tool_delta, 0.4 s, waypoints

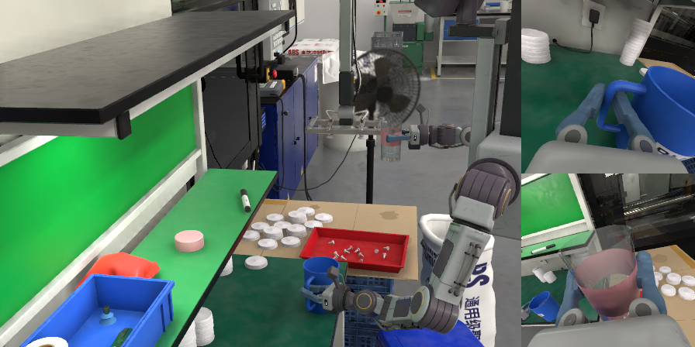R 391 555 1889, -99 0 15, 15 -1 99, 69. L 90 845 1432, -84 9 54, 54 -1 84, 5. Base. Camera 937, -1 33 94, 100 4 0

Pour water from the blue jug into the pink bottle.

R500500500500500500463 L505500499500500499495 B500500500
